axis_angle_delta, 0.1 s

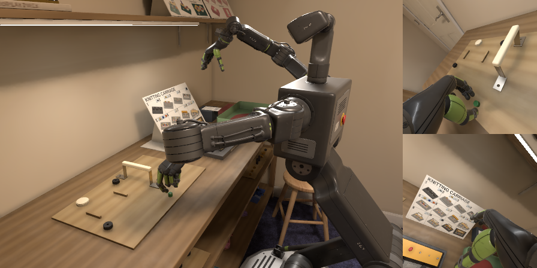R 563 -178 385, 0 0 -100, 100 0 0, 96, tips 15 -12 123, 21 106 124, 4 106 125, -13 107 122, -28 104 102. L 380 355 48, 0 -2 -100, -32 -95 1, 26, tips 15 -27 125, 24 -67 126, 7 -67 126, -10 -40 66, -21 -39 60. Base. Camera -205 950 574, 56 -74 -37, -80 -59 -1

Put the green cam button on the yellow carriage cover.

right position: 0.0 0.0 0.0; rotation: 1.00 -0.07 0.05 0.1; thumb: 0.0 0.0 0.0
left position: 0.0 0.1 -0.3; rotation: 0.97 0.26 0.00 0.2; gripper: 2.5; thumb: 0.0 -0.1 0.0; ring: 0.0 0.0 0.0; little: 0.0 0.0 0.0
base: 0.0 0.0 0.0
